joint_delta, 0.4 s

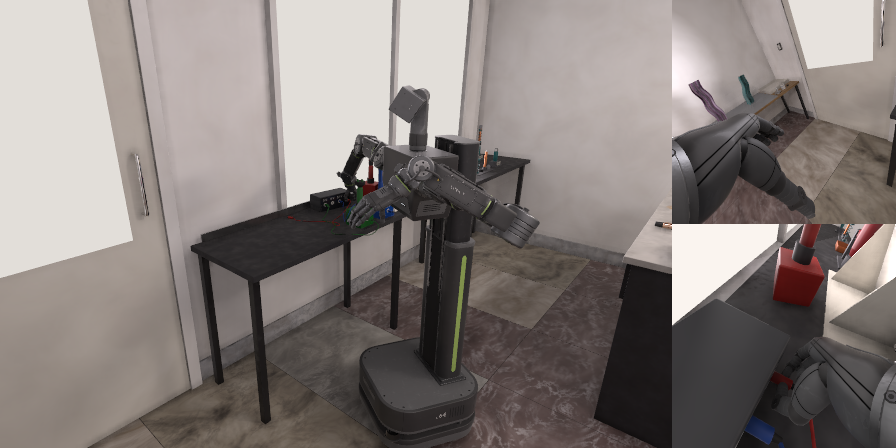R joints 29 99 -111 55 128 -27 116, 39 -824 33, 35 -23 -91, -90 -35 -26, 1, tips 14 30 90, 15 49 92, 5 38 52, -8 37 46, -18 36 42. L joints 129 107 -96 134 91 -73 42, 378 351 351, 17 -31 -94, -98 -12 -14, 81, tips 13 10 103, 18 -89 104, 3 -90 105, -11 -90 102, -24 -88 86. Torso joints 689. Base. Camera 780 1380 743, -27 -90 -34, -96 29 -1

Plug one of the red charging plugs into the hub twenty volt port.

R490510511520480508519499t500499500i500501500m500500500r500500500l500500500 B500500500
